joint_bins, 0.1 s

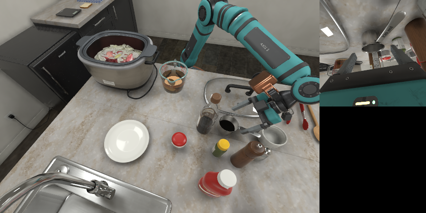R joints -40 17 82 -39 97 111, 696 356 81, 23 -63 -74, 94 34 0, 100. Camera 1069 171 611, -53 -23 -82, -32 94 -6

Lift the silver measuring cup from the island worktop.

130 127 133 128 124 129 231
